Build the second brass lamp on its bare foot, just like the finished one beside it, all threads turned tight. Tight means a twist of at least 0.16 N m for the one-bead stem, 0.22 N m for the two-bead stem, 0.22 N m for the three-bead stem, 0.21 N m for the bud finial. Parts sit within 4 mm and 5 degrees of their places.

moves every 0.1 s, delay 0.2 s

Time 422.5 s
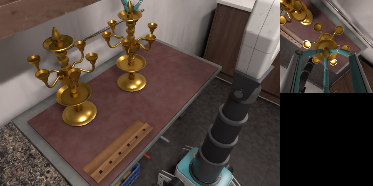C545 R489589467500600500551500586027t500479699i517509699m482510699e577508494

R500499497500453500500t500498500i502501500m498501500e498515510
R500500498500436500500t500497500i503501500m498501500
R500499498500428500500
R500499498500426500500i502501500m499501500e496522512
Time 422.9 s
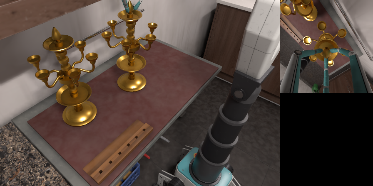C545 R489589467500600500513500599033t500477699i520511699m480511699e576512497

R500499498500426500500t500499500m499501500
R500499498500426500500i501501500m499501500
R501500498500426500500i501501500m499501500e496520508
R501500499501425500500
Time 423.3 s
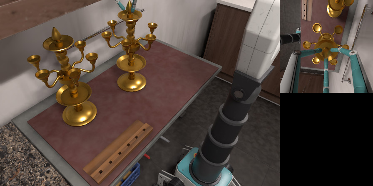C545 R489589467500600500435500576037t500475699i521512699m479512699e575519501

R500499499501425500500
R500499498501425500500e495518505
R500499498500426500500
R500499498500426500500
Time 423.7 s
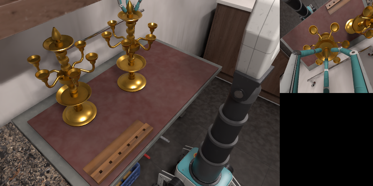C545 R489589467500600500401500513038t500475699i522513699m478512699e574523502

R500499498500426500500e495516503
R500499498500426500500
R500499498501425500500
R500499498501425500500e495514501
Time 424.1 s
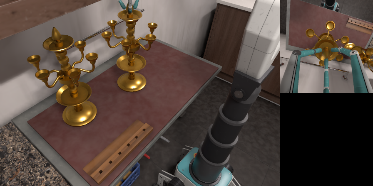C545 R489589467500600499424499435038t500475699i522513699m478512699e573529504

R500500498501425500500
R500499498500426500500
R500500498500426500500e499501500
R500499498500426500500e500496499
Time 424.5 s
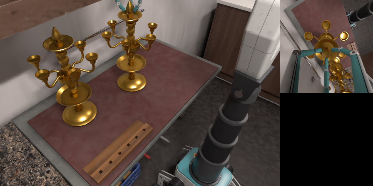C545 R489589467500600500509500400038t500475699i522513699m478512699e571535505

R500499498501425500500
R501499498500425500500e498504500
R500499498500425500500e501498500
R500499499500426500500e501497500
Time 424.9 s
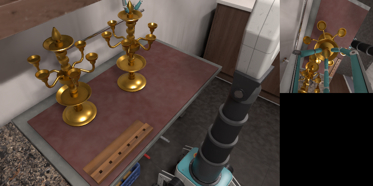C545 R489589467500600500580500440038t500475699i522513699m478513699e571535504

R500499498500430501500
R501499497500449500500
R500499498500471500500
hold
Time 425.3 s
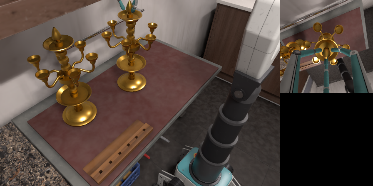C545 R489589467500600500599500514038t500475699i522513699m478513699e571535504

hold
hold
hold
Rt500504500i496498500m504498500
hold
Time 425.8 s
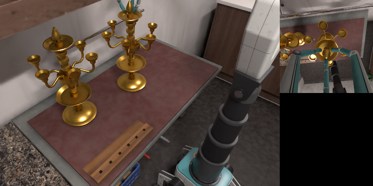C545 R489589467500600500597500524038t500475699i522513699m478512699e571536504

Ri496498500
R500499498500505500500t500500501i499499500
R500499498500524500500t500511497i486492495m514492495e502495500
R500499498500546500500t500522492i472484488m528484488
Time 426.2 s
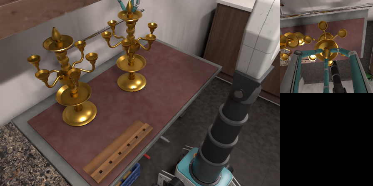C545 R489589467500600500597500523031t500478699i519511699m481511699e571536504

R500499498501563500500t500528489i465480483m534480483e505487499
R500498498501571500500t500524491i468483485m530481486
R500498499500574500500t500522492i468484486m528480487
R500498499500574500500t500521492i469485486m527481487e504486498
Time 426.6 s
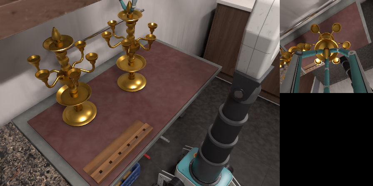C545 R489589467501600500594499465024t500482698i517508698m485511698e571532504

R501498499500574500500m526481488
R501498498500574500500t500520493i469486487e503483496
R500498498501575500500
R500498498500575500500e504483495
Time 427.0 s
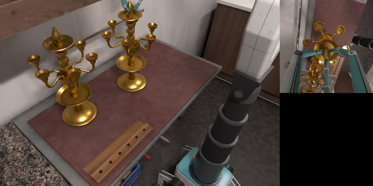C545 R489589467500600500546499411025t500482698i517509698m485511698e572529503

R500498498500575500500
R500498498500574500500e504482494
R500498498500574500500
R500498498500574500500e504480492
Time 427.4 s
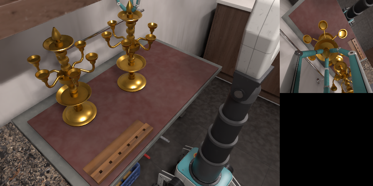C545 R489589467500600499454499411025t500482698i517509698m485511698e574522502

R500498498500575500500i469486487m526480488
R500498498501575500500e503479489
R500498497500574500500
R500498498500574500500e503478487
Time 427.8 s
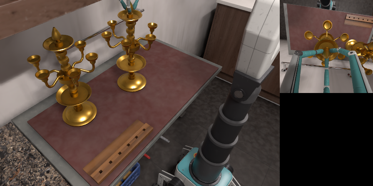C545 R489589467500600500403500475025t500482698i517509698m485510698e576515499

R500498498500574500500
R500498498500575500500e502477483
R500498498500575500500
R500498498500574500500e502477480
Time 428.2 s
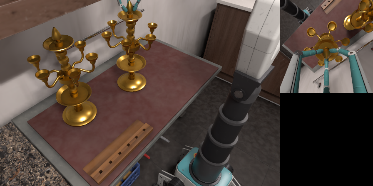C545 R489589467500600500411500546025t500481698i516509698m484510698e576510496

R500498498500574500500
R500498498500574500500e500477476
R500498498500575500500i470487487
R500498498500571500500
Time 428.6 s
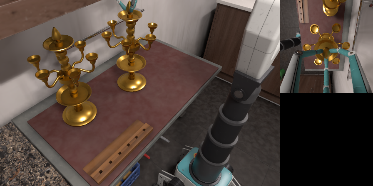C545 R489589467500600500475500597025t500482698i516509698m484510698e577502489

R500498498500551500500e499486482
R500498498500528500500
hold
Rt500519493m527481487
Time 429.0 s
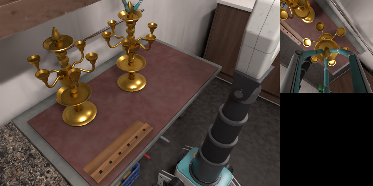C545 R489589467500600500547500588025t500482698i516510698m484510698e577495481

hold
hold
Rt500520493m528481487
hold
R500497498
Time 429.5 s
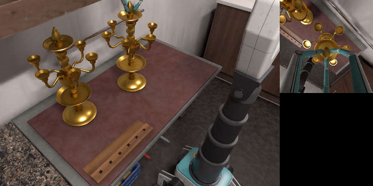C545 R489590467500600500549500587025t500482698i516510698m483509698e577495481

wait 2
Rt500510497i484493495m515490495
Rt500499500i500500501m501500500
Ri501500500m499500500
R500498498500497500500t500499500i501501500m499500500
R500498498500478500500t500499500i501501499m499500500
R501499498500456500500t500498499i501501499m499501499e500515518
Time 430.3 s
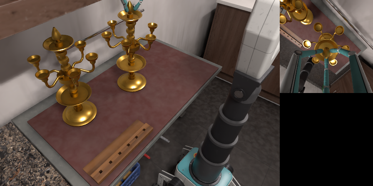C545 R489589467500600500549500587029t500479698i518510699m481511699e577495481

R501499498500438500500m499501499
R501499499500431500500t500499500i501500500e499522524
R500500498500429500500t500499501i502501500m498501500
R500500498500428500500t500498502i503501501m498501501e498524522
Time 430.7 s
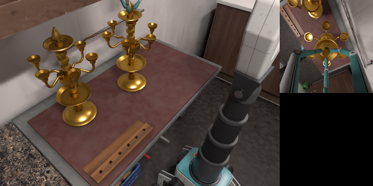C545 R489589467500600500503500600032t500478697i519512698m480511698e577498485

R500500498500428500500t500498501
R500499499500428500500t500498501e497523518
R500499499500428500500
R500499498500428500500e497522514
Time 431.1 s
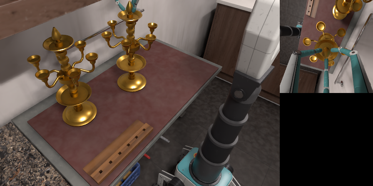C545 R489589467500600500423500564038t500475699i522513699m478513699e577508494

R500499498500428500500
R500499498500428500500e496523512
R500499498500428500500
R500499498500428500500e496520509
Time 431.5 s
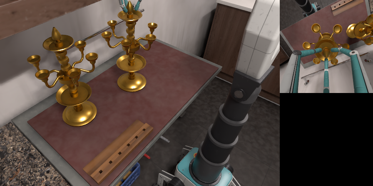C545 R489589467500600500400500497038t500475700i522513699m478513699e576513497

R500500498501428500500
R500499498500428500500e496517506
R500499498500428500500
R500499498500428500500
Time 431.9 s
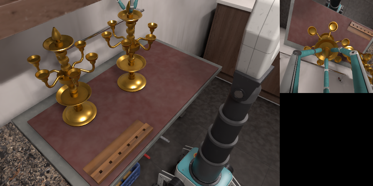C545 R489589467500600500441500419038t500475700i522513699m478513699e574521501

R500499498500428500500e496518505
R500499498500428500500
R501499498500428500500e498514504
R500499498500428501500
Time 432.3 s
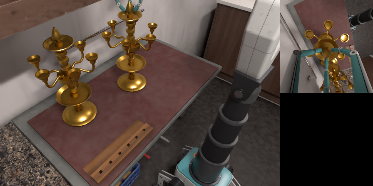C545 R489589467500600499508499400038t500475700i522513699m478513699e573526503

R500500498500428501500
R500500498500428500500e496514502
R500499498501428500500
R500499498501432500500
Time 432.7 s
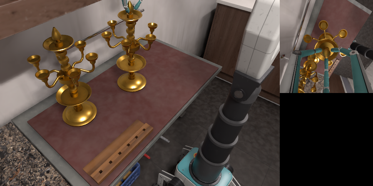C545 R489589467500600499578500438038t500475700i522513699m478513699e572531504

R500499497500450500500
R501500498500472500500
R500499498
hold
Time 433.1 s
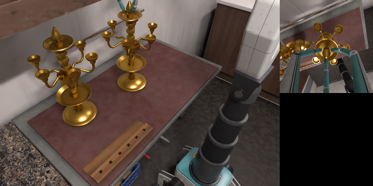C545 R489589467500600500600500505038t500475700i522513699m478513699e571535504

hold
hold
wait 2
R500500499
hold
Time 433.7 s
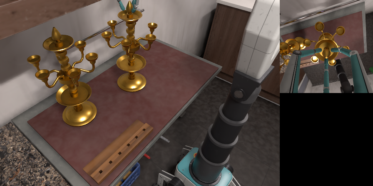C545 R489589467500600500600500508038t500475700i522513699m478513699e571535504

hold
Rt500505500i496498500m504498500
hold
Rt500505500i496498500m504498500
R500499498500504500500t500504499i496498499m504497499
R500499498500523500500t500511497i487492496m514492496e502495500
R500499498500545500500t500514495i483490493m518490493
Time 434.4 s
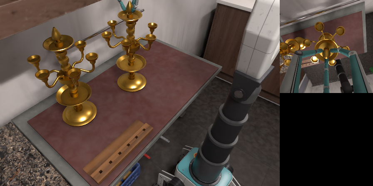C545 R489589467500600500600500507030t500479700i518511699m481511699e571536504

R500499498500562500500t500514495i482490493m518489493e504487499
R501499498500569500500t500512496i483492494m514489494
R501498498500571500500t500511497i484493495m513489495
R501498498500572500500e504486498
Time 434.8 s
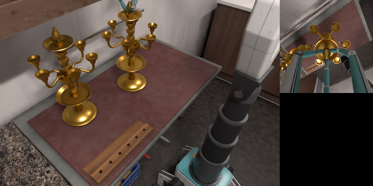C545 R489589467500600500595500469025t500482699i517509699m484511699e571533504

R500498498500572500500
R500498498500572500500e504483496
R500498498500572500500
R500499498500572500500e503483495
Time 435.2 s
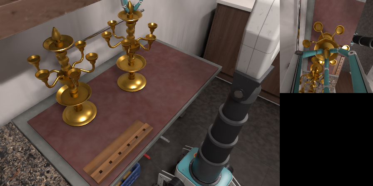C545 R489589467500600500534500406026t500481699i517509699m484510699e573528503

R500498498500572500500
R500499498500572500500e503482493
R500499498500572500500i483494494m513489494
R500498498500572500500e503482492
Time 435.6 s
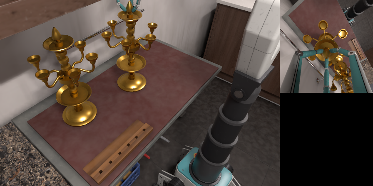C545 R489589467500600500456500410026t500481699i517509699m484510699e574522502

R500498498500572500500
R500498498500572500500t500513496i482493494m515488494e503480490
R500499498500573500500t500514495i481492493m517488493
R500498498500573500500i480491493m517487493e503478487
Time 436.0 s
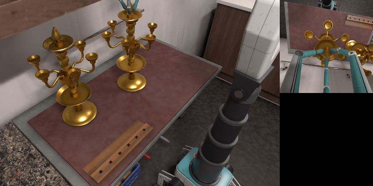C545 R489590467500600500408500461026t500481699i517510699m483510699e575517500

R500498498500572500500
R500498498500572500500t500515495i479490492m519486492e503478485
R500498498500572500500t500516495i478490492m520486492
R500498499500572500500m521486491e502478482
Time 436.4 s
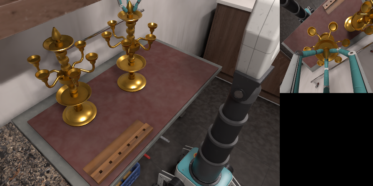C545 R489590467500600500409500541025t500481698i516509699m483510699e576510496

R500498498500572500500
R500498498500572500500e501478478
R500498498500572500500
R500498498501569500500i479490492m520486492
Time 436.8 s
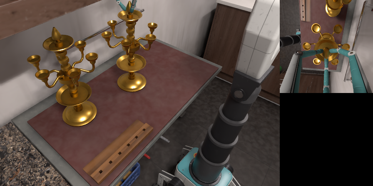C545 R489590467500600500477500597025t500482698i516510699m483510699e577501489

R500498498501550500500
hold
R501498499500510500500
R501498499e500498498
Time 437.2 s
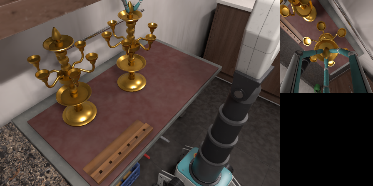C545 R489590467500600500545500589025t500482698i516510699m483510699e577496482

hold
hold
hold
Rt500508498i489495497m510493497
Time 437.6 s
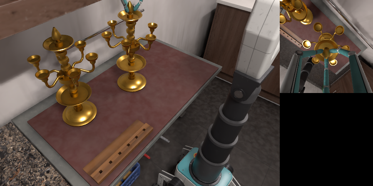C545 R489590467500600500549500587025t500481699i516509699m483510699e577496482

Rt500499500i500499500m500500501
Ri501500500m499500500
R500499498500497500500t500499500i501501500m499501500
R500499498500478500500t500499499i501501499m498501499
R500499498500455500500t500498500i502502500
R501499498500437500500t500497500i502501500m498501500e499521524
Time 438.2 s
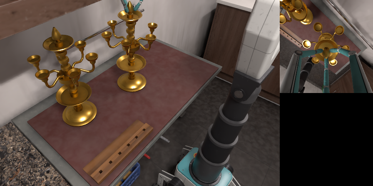C545 R489589467500600500547500588030t500479699i518510699m481511699e577496482

R501500499500430500500t500498500i502501500
R500500498500429500500t500498500i502501500m498501500e498523521
R500499498500428500500
R500499498500428500500t500498501e497523518
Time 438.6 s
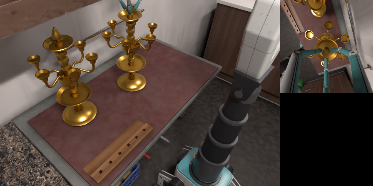C545 R489589467500600500482500598035t500476699i521512699m479512699e577503490

R500499498500428500500
R500499498500428500500e496523515
R500499497500428500500
R500499498500428500500m500500501e496522512
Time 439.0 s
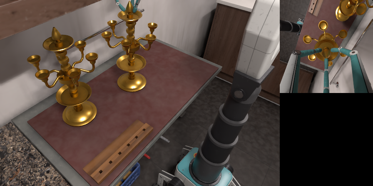C545 R489589467500600500422500563038t500474699i522512699m478512699e577508495

R500499498500428500500i501500501
R500499498500428500500e496520509
R500500498500427500500
R500499498501427500500e496519508
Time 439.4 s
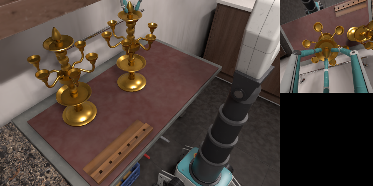C545 R489589467500600500401500487038t500474700i522513699m478513700e576516499

R500500498501427500500
R500499498500428500500e496517506
R500499498500428500500
R500499499500428500500
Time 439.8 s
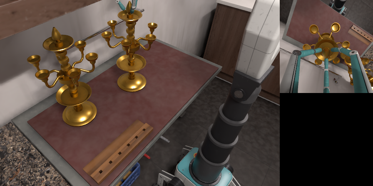C545 R489589467500600500443500418039t500474700i523513700m478513700e574522502

R500499498500428500500e496515503
R500499498500428500500
R500499498500428500500
R500499498500428500500e496514502
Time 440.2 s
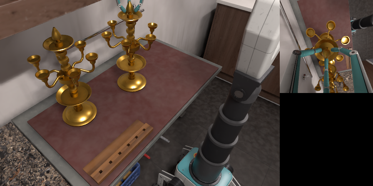C545 R489589467500600499520499402039t500474700i523513700m478513700e573528503

R500500498501428501500
R500499498501427501500
R501499497500431500500e498512502
R500499498500450500500
